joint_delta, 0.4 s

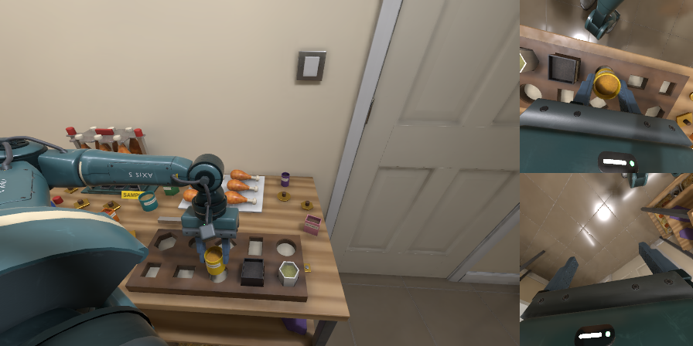R joints 143 81 -111 112 -70 116 -146, 330 -399 330, 0 0 -100, 0 100 0, 110. L joints 75 82 -86 133 -86 86 -99, 275 294 99, -19 -11 -98, -51 86 0, 42. Torso joints 338. Base. Head 34 34. Camera 102 50 524, 68 46 -57, 56 -83 0

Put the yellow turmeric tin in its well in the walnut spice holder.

L453489472479448441487490
